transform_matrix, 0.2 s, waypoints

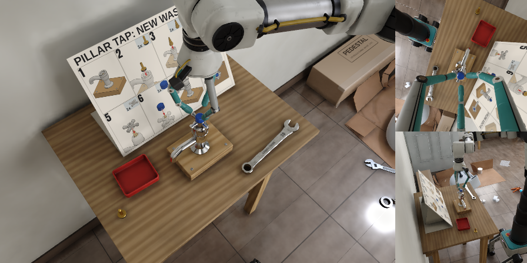R 524 -83 1042, 0 0 -100, 99 -11 0, 30, tips 0 -21 200, 19 11 200, -19 11 200. Base. Camera 177 175 1633, 43 -31 -85, -59 -81 0
matrix: 0.115 0.993 -0.003 0.524 0.993 -0.115 0.003 -0.083 0.003 -0.003 -1.000 1.042; gripper: 0.030; thumb: 0.000 -0.021 0.200; index: 0.019 0.011 0.200; middle: -0.019 0.011 0.200
base: 0.000 0.000 0.000

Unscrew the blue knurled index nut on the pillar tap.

matrix: 0.508 0.861 -0.002 0.524 0.861 -0.508 0.004 -0.083 0.003 -0.004 -1.000 1.034; thumb: 0.000 -0.022 0.200; index: 0.019 0.011 0.199; middle: -0.019 0.011 0.199
